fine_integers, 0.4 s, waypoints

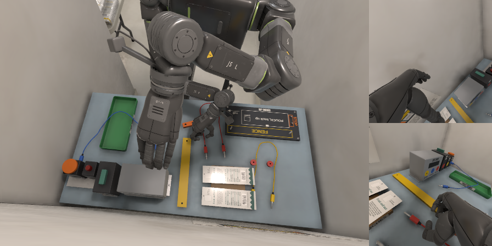R 373 101 56, 32 21 -92, 55 -83 1, 14, tips 17 26 106, 17 67 108, 6 44 74, -10 40 66, -21 39 59. L 563 19 526, 0 0 -100, -100 0 0, 96, tips 15 12 123, 21 -106 124, 4 -106 125, -13 -107 122, -28 -104 102. Base. Camera 691 131 971, -37 -14 -92, -32 95 -1
37279,10104,5624,-28522,-8591,-5741,1388,1706,2648,10592,1720,6710,10786,636,4360,7383,-985,4019,6566,-2122,3883,5941,56313,1874,52616,22233,-22184,58,9600,1507,1198,12309,2108,-10566,12423,398,-10620,12530,-1253,-10689,12154,-2814,-10438,10221,0,0,0

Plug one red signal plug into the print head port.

37156,9625,5740,-28497,-8569,-5754,1511,1580,2608,10601,1705,6755,10759,636,4373,7375,-987,4020,6577,-2096,3886,5946,56078,1053,52727,22208,-22206,-14,9600,1507,1198,12309,2108,-10566,12423,398,-10620,12530,-1253,-10689,12154,-2814,-10438,10221,661,1363,-206
